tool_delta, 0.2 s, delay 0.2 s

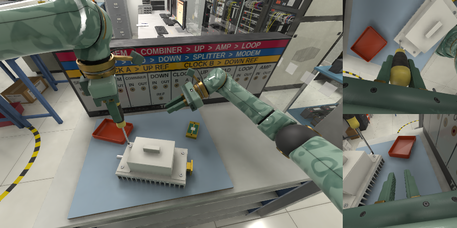R -7 363 409, -87 46 -19, -22 0 98, 20. L -151 262 274, 0 100 0, 33 0 -94, 29. Base. Head -7 44. Camera 492, 0 70 72, 100 0 0

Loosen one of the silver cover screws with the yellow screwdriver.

R500500500 L500499500500500604471 B500500500
